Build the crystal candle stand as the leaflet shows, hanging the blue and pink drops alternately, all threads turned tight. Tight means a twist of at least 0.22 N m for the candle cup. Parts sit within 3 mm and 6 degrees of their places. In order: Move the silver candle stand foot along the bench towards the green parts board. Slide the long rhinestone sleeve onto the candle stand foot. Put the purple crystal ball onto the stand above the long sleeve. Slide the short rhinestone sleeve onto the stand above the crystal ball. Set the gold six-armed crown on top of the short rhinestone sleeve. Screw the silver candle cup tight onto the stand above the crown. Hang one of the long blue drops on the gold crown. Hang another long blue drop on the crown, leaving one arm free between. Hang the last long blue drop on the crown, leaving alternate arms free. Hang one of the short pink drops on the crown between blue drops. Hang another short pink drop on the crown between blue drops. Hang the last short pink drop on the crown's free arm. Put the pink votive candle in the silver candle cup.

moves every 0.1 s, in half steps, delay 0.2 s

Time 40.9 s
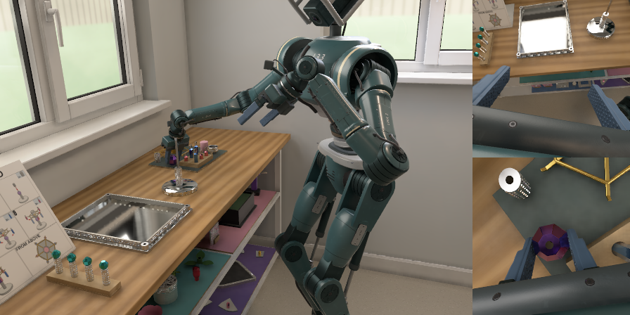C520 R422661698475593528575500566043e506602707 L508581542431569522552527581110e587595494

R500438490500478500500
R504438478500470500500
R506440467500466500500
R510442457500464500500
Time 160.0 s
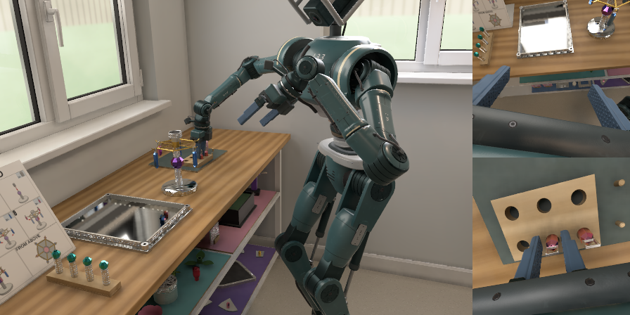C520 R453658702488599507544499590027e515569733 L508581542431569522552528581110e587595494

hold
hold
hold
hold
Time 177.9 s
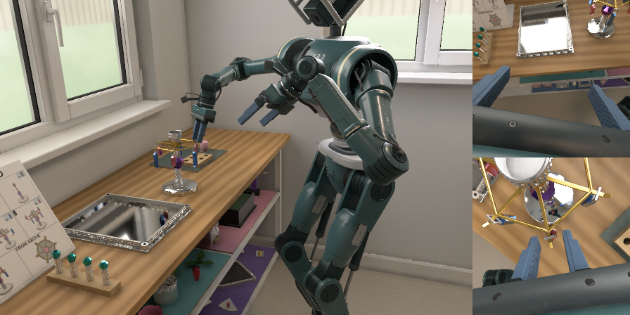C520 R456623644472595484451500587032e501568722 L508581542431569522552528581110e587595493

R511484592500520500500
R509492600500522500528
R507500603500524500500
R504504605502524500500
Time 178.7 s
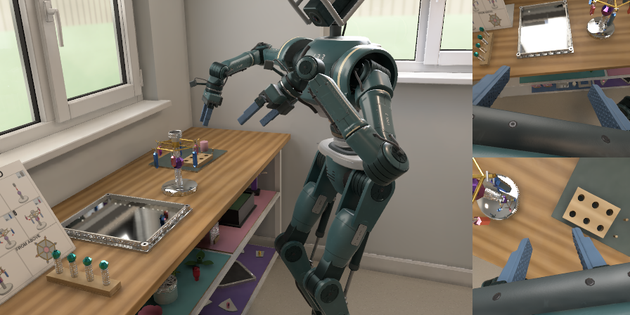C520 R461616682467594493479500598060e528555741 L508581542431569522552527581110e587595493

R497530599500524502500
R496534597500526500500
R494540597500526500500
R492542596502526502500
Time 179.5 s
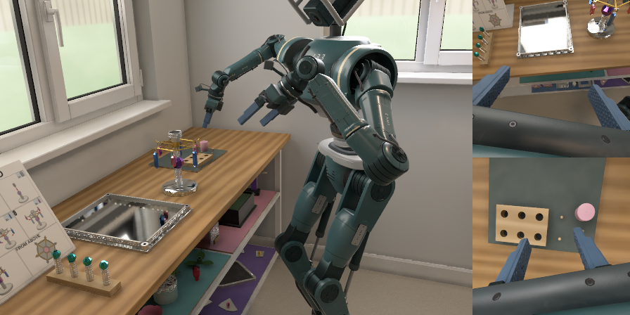C520 R459630726465594506517500599060e542548744 L508581542430569522552528581110e587595493

R488558551500520500500
R491544527502514500500
R496524511502508500500
hold
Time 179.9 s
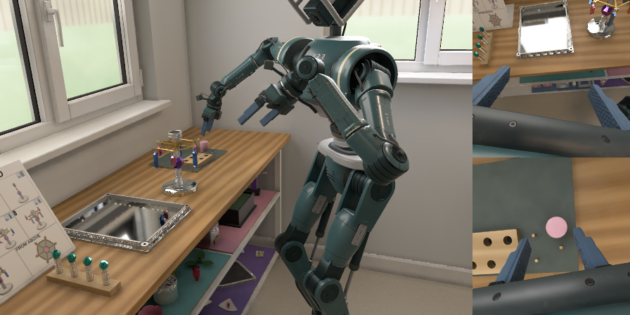C520 R457644742466593512534501594060e536551743 L508581542431569522552528581110e587595493

hold
hold
R496522501
R491542504
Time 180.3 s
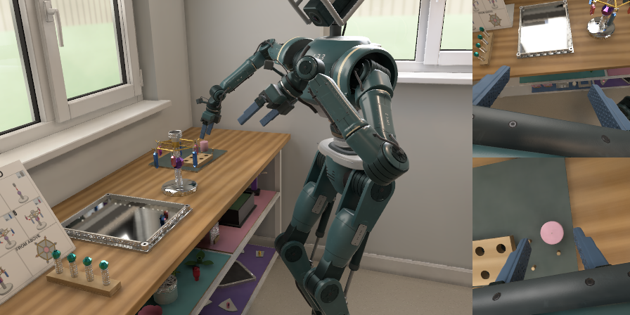C520 R456647743467593514538500593060e534553743 L508581542431569522552528581110e587595493

R489550504
R493546503
R496532501500500502500
R498520502
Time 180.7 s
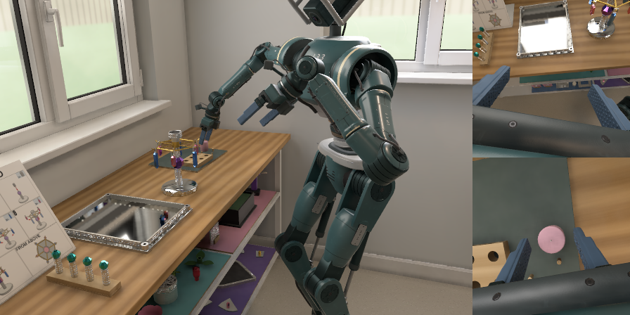C520 R455654744467593514537500593060e530556742 L508581542431569522552528581110e587595493

hold
hold
hold
R498500500500500500497
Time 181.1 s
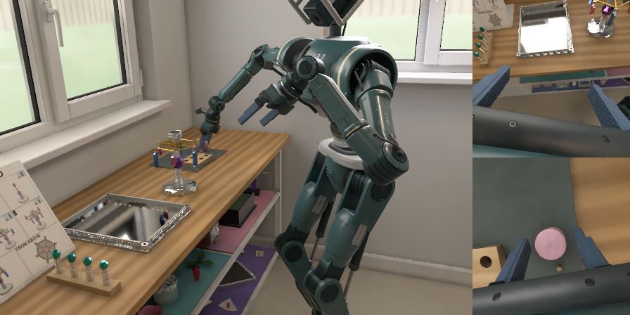C520 R454659744466593514537500593060e528558741 L508581542431569522552528581110e587595493

hold
R500500500500500500497
hold
R500500500500500500497
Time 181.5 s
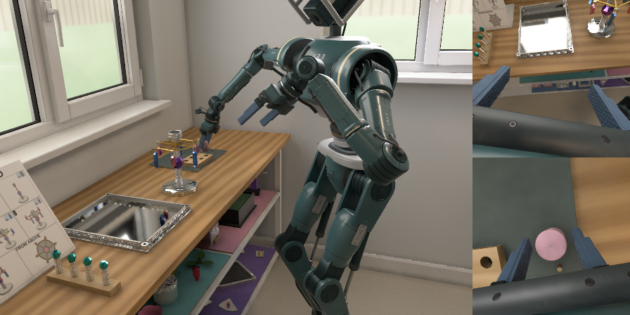C520 R454659744466593514537500593054e527558741 L508581542431569522552527581110e587595493

R500500500
R500500500500500500497
hold
R500500500500500500497
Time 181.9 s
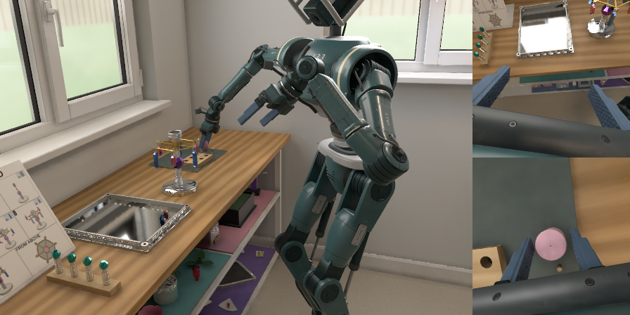C520 R454659744466593514537500593048e527558741 L508581542431569522552527581110e587595494

hold
R500500500500500500497
hold
R500500500500500500497
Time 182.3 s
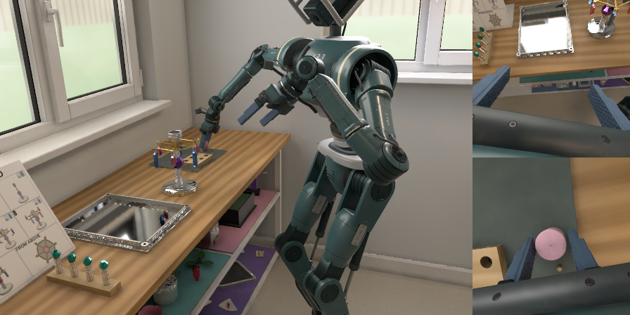C520 R454659744466593514537500593045e528558741 L508581542431569522552528581110e587595494

hold
R500500500500500500497
hold
R500500500500500500497
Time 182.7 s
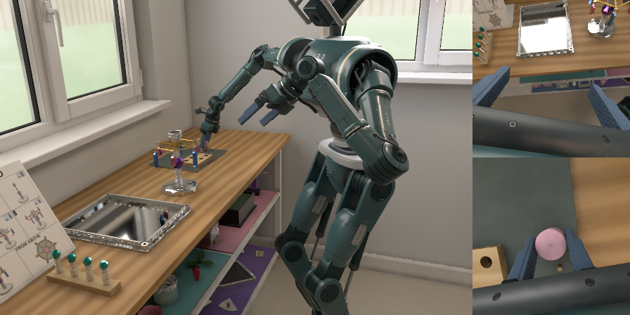C520 R454659744466593514537500593037e528558741 L508581542431569522552528581110e587595494

hold
R500500500500500500497
R500500500500500500497
R500500500500500500497
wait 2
R500474498500498500500
R501444494500494500500
R506420479500486502500
R510410457502480502500e550472516
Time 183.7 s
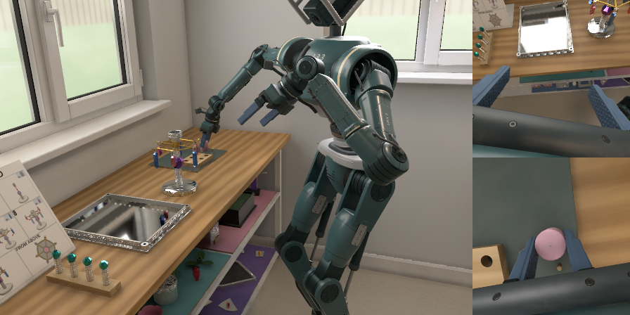C520 R454657744466593514537500593037e529557741 L508581542431569522552527581110e587595493

R509410441502476502500e551478512
R510416429500476502500e539484508
R509422420500476500500e522482502
R506428416500476500500e510488500
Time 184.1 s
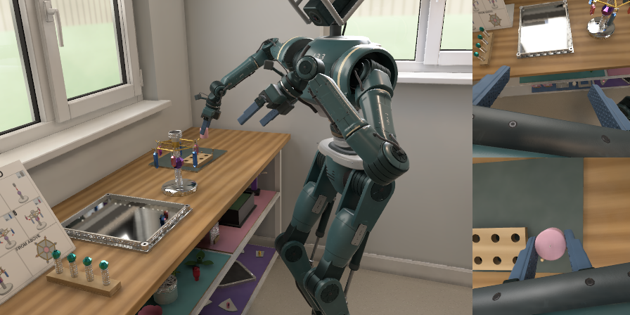C520 R456639735463593509524500597037e539551744 L508581542431569522552528581110e587595494

R502436413500476500500e500502500
R499440408500478500500
R496444406500478502500
R495448401500476500500
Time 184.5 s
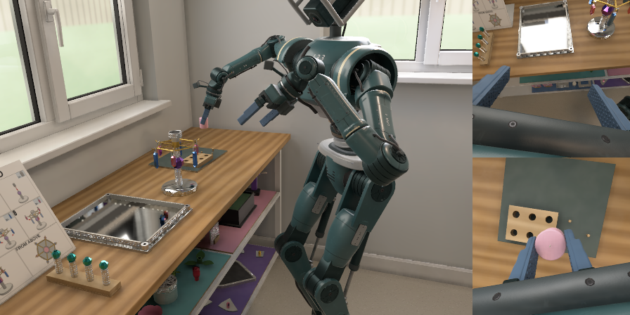C520 R457623717462593502506500600037e542549744 L508581542431569522552527581110e587595493

R491452400500478500500
R489458400500478500500
R485460397500478500500
R483464395500478500500
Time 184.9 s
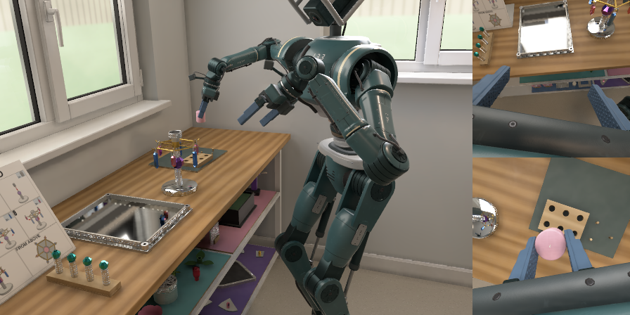C520 R456611695462592496489500599037e534552743 L508581542431569522552528581110e587595494

R481470397498478500500
R477474396498476500500
R476478393500476500500
R474482393500478500500e415518433
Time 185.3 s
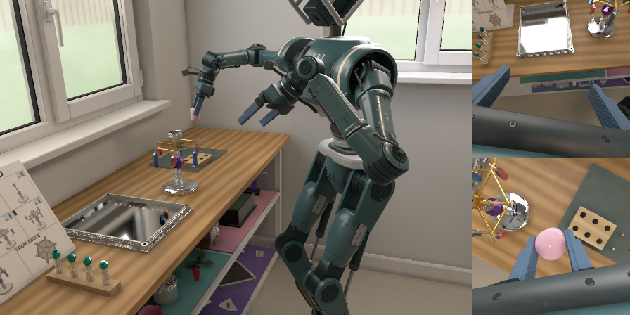C520 R452604673464593490473500596037e518558736 L508581542431569522552528581110e587595494

R471488395500480498500e422512430
R471496399500480498500e429510425
R477504418500482500500
R484510444500488500500
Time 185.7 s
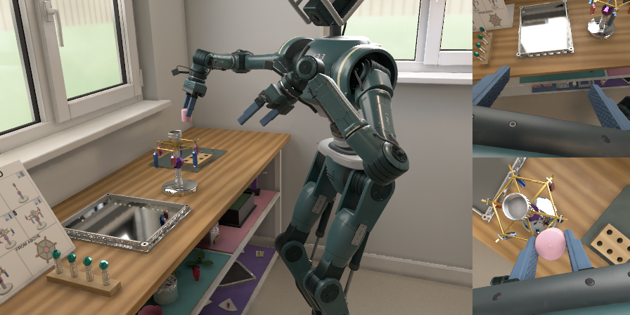C520 R446600649467593484457500590037e500562722 L508581542430569522552528581110e587595494

R493508472500494500500
hold
hold
hold
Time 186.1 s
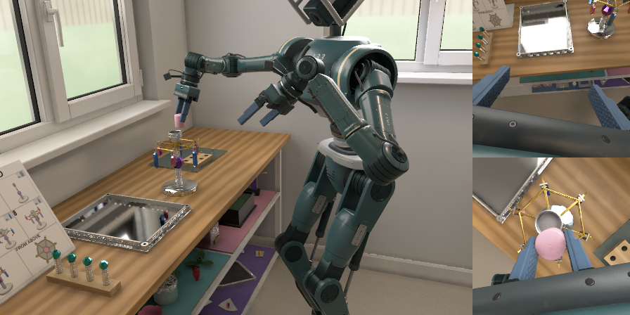C520 R442601636469593482448500585037e491564711 L508581542431569522552528581110e587595493

hold
R487504491
R475508481
R475512481
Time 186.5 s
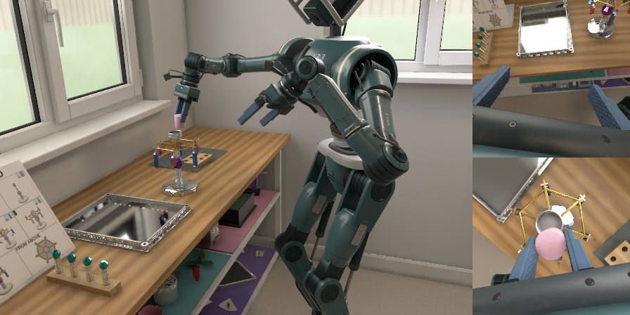C520 R442601636469593482448500585037e492564711 L508581542431569522552528581110e587595493

R484514489
R493514497
R498512498
hold
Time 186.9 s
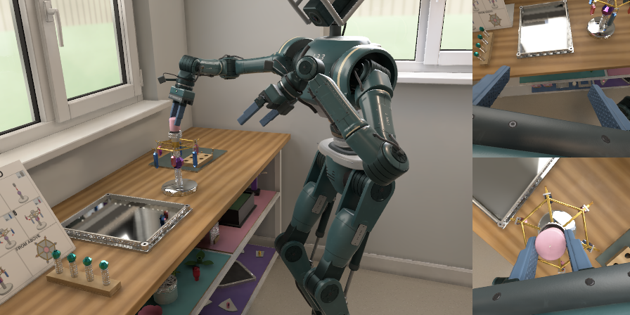C520 R437604633469593482448500585037e489565707 L508581542431569522552527581110e587595493

R500502500
hold
R500500500498500500500
hold
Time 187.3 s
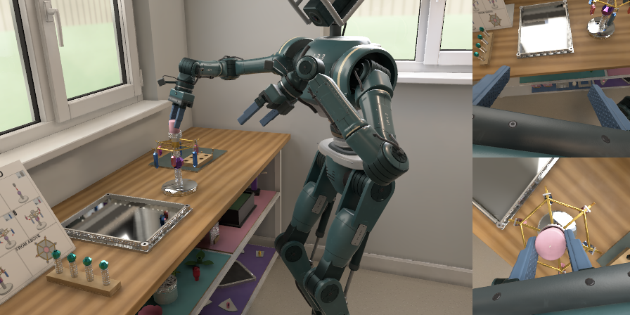C520 R437605633469593482448499585037e489566707 L508581542431569522552528581110e587595493

hold
R500506500
R500514500
R500516500
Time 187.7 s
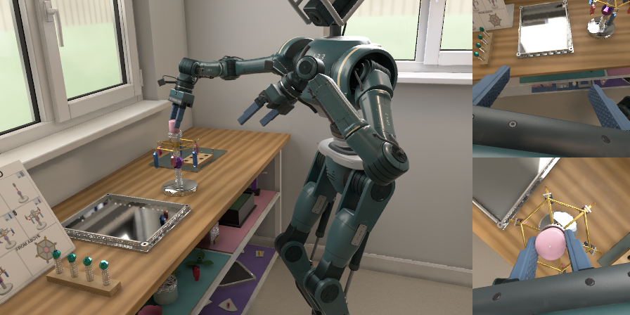C520 R437605633469593481448500585037e489566707 L508581542431569522552528581110e587595493

R500514500
R500508500
hold
hold
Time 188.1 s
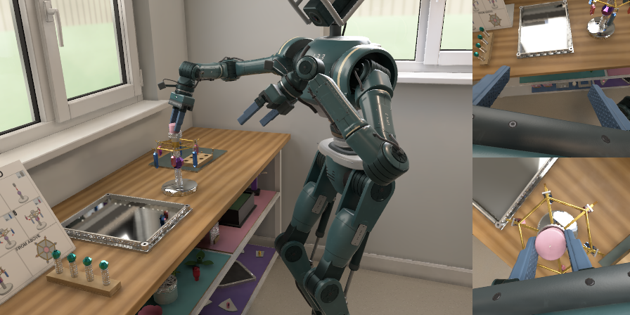C520 R437609633469593481448500585037e489567707 L508581542431569522552527581110e587595493

R500500500500500500521
hold
hold
hold
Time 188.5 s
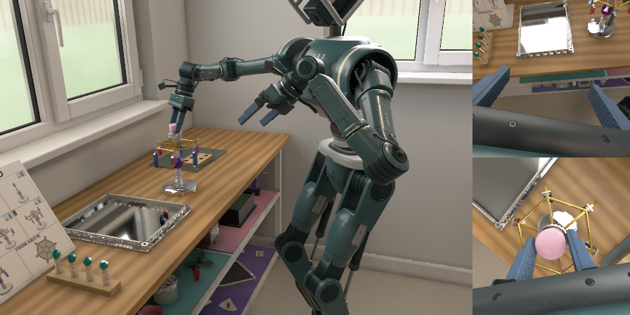C520 R437609633469593481448500585046e489567707 L508581542431569522552528581110e587595493

hold
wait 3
R509474506
R520448514
R530424522
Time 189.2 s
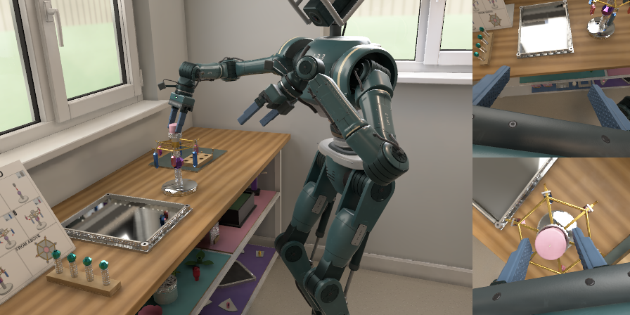C520 R437608633469593481448500585058e489567707 L508581542431569522552527581110e587595493

R538414526502500500500
R543406529
R544412527
R536428523
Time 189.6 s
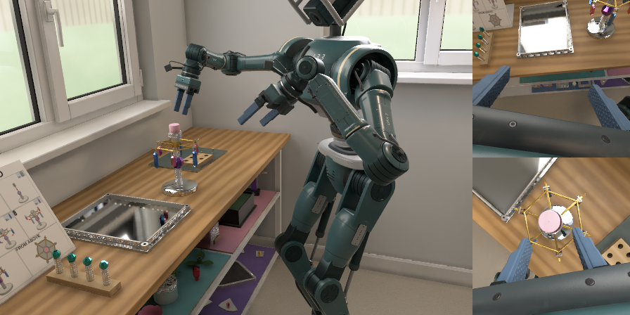C520 R444591637469593481448500585058e491562712 L508581542431569522552528581110e587595493

R523450517
R511474508
R504492503
hold
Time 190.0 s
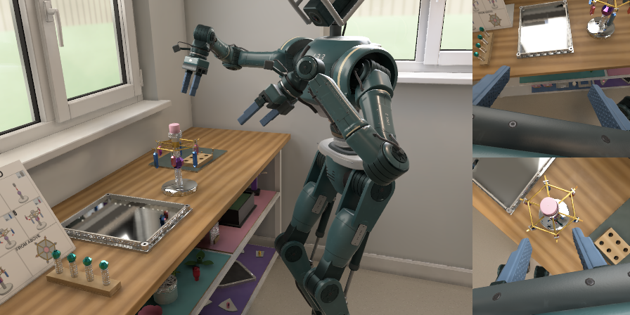C520 R451577641469593481448500585058e493556715 L508581542431569522552527581110e587595494

hold
hold
hold
hold
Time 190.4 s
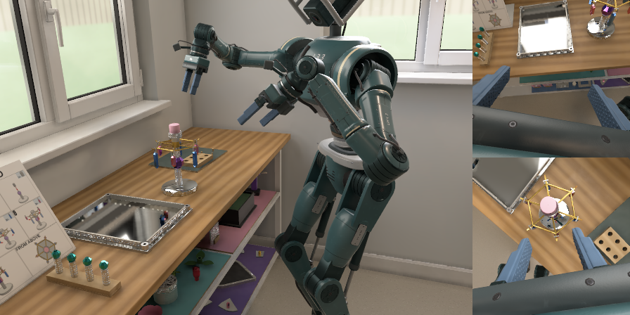C520 R452577642469593481448500585058e494556715 L508581542431569522552527581110e587595493

hold
hold
hold
hold
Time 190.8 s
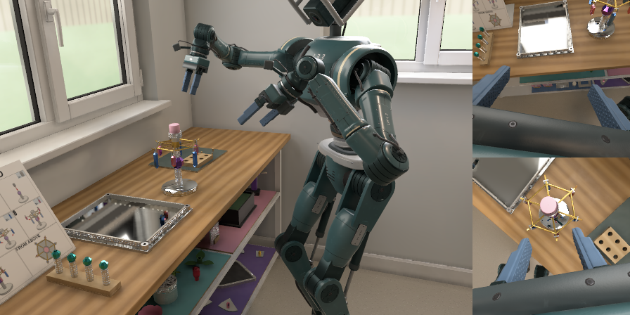C520 R452577642469593481448500585058e494556715 L508581542431569522552528581110e587595493

done
